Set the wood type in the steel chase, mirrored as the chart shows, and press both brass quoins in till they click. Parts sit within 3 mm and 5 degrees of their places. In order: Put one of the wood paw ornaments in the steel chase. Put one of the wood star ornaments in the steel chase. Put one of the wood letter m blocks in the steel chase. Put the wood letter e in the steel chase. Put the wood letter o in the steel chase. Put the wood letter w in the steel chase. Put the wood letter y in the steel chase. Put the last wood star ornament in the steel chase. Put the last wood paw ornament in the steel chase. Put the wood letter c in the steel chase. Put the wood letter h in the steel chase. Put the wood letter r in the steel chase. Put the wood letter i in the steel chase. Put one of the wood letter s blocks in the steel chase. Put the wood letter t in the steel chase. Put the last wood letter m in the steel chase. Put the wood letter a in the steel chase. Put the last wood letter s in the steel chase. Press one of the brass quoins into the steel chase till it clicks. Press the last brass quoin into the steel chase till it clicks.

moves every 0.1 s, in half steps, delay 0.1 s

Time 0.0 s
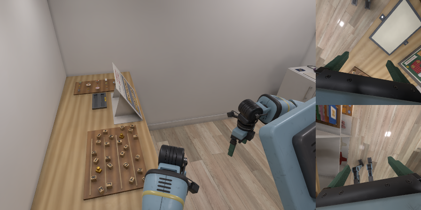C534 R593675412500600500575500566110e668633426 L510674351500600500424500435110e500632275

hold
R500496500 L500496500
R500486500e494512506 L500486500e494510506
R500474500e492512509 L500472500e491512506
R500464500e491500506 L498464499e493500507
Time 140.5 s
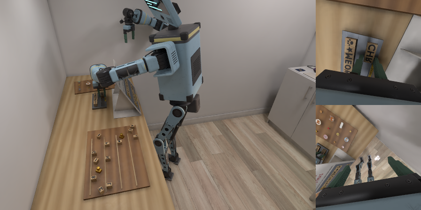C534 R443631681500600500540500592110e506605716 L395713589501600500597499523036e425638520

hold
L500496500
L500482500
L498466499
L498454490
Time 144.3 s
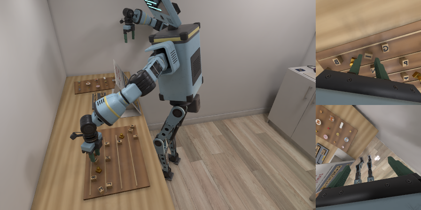C534 R443631681500600500540500592110e506605716 L421706426500600500529500596036e483613454

Le506516496
L500500500e511518496
L503502499501500498500e510518498
Le505516498
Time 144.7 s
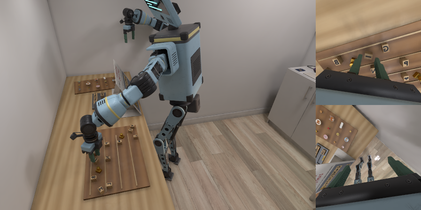C534 R443631681500600500540500592110e506605716 L421706426500600500529500596036e485616453

hold
hold
L499500502
hold
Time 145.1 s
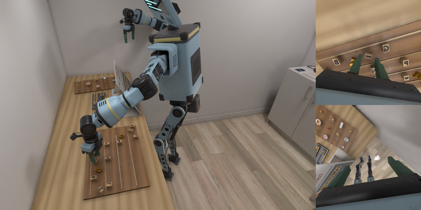C534 R443631681500600500540500592110e506605716 L421706426500600500529499596036e485617453

hold
L500502500
L502510501500498500500
L503518499
L503522499
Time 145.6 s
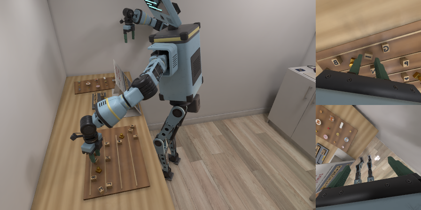C534 R443631681500600500540500592110e506605716 L422708426500600501528499596036e485617454

L503522499
L500516500
L500508500
hold
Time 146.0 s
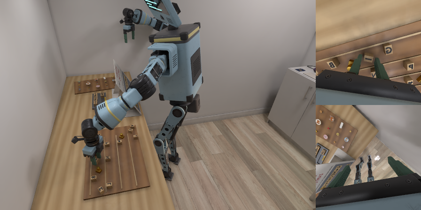C534 R443631681500600500540500592110e506605716 L422712426500600500528499596036e483618454

hold
L500500500500500500482
hold
hold
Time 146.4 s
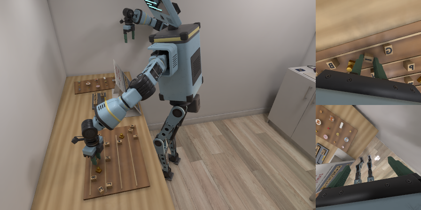C534 R443631681500600500540500592110e506605716 L422712426500600500528499596024e483618454

hold
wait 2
L500482500
L499464502e525500494
L498452508500502500500
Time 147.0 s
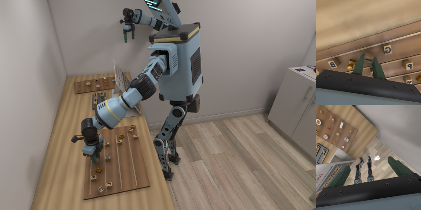C534 R443631681500600500540500592110e506605716 L422708426500600500528500596024e486618453

L495450524500504500500
L489466559500510500500
L480486592500518500500
L476494615500522500500
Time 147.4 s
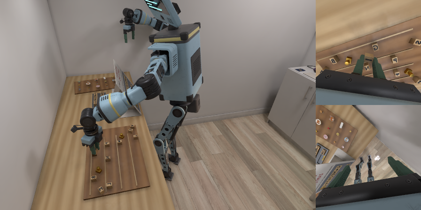C534 R443631681500600500540500592110e506605716 L420701435500600500534500594024e490616453

L475498626501524498500e490502502
L475500630501524498500
L474500627502524501500
L474502627502526501500
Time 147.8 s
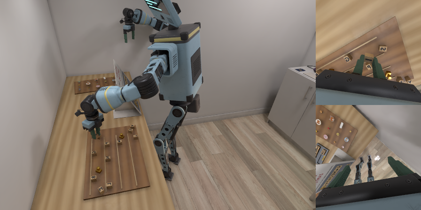C534 R443631681500600500540500592110e506605716 L414700467500600500552500585024e485615453

L473500629500526500500
L473500629501524498500
L473500629503524499500
L474502627502524501500
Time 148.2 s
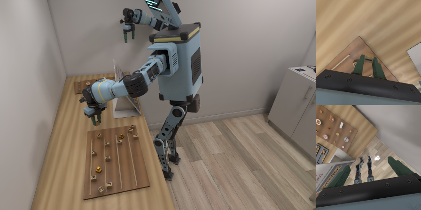C534 R443631681500600500540500592110e506605716 L408700495500600500568499573024e471617458

L476500628500524500500
L476500628500524500500
L473500629502526501500e417510557
L473500629502526501500
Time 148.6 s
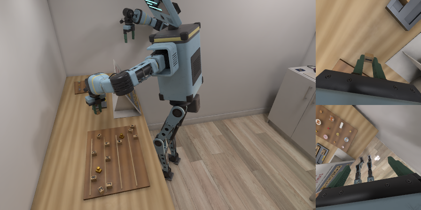C534 R443631681500600500540500592110e506605716 L404700521500600500579499561024e457620466

L472498626500524500500
L475500626500524500500
L476502628500524500500
L475504630500524500500e432508603
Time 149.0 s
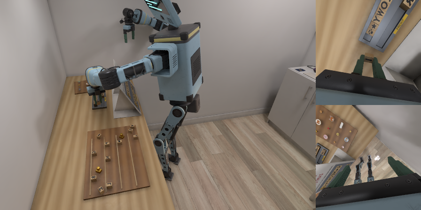C534 R443631681500600500540500592110e506605716 L398700549500600500589500545024e439622483

L476508628502524501500e441508607
L490514617502524501500e457512599
L503520604502520501500
L507520568502514501500
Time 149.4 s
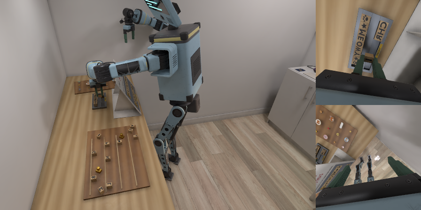C534 R443631681500600500540500592110e506605716 L395702576501600500596499528024e426624506

L505518536
L503518512500502500500
L501520503
L500514500
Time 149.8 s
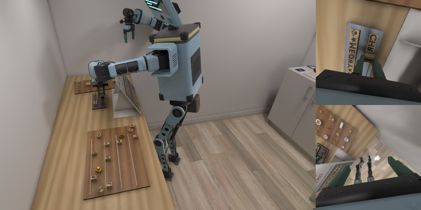C534 R443631681500600500540500592110e506605716 L396707584501600500597499523024e424628515

hold
hold
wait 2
L500504500
L500508500
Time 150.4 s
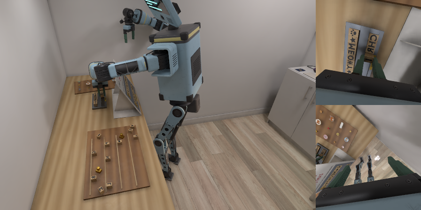C534 R443631681500600500540500592110e506605716 L396708584501600500597499523024e424628515

L500514500
L500518500
L502516501
L501514503
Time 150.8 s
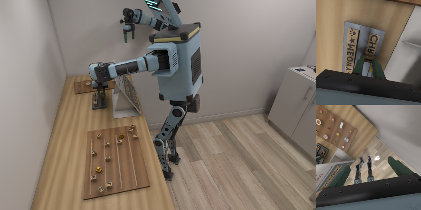C534 R443631681500600500540500592110e506605716 L396711584501600500597499524024e424630516

L498508504
hold
L499500502
hold
hold
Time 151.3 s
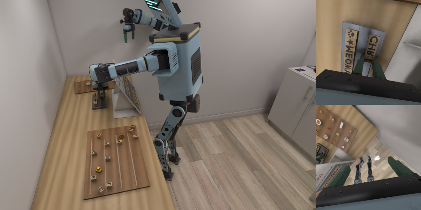C534 R443631681500600500540500592110e506605716 L396712584501600500597499523024e424631517

L500500500500500500512
hold
hold
hold
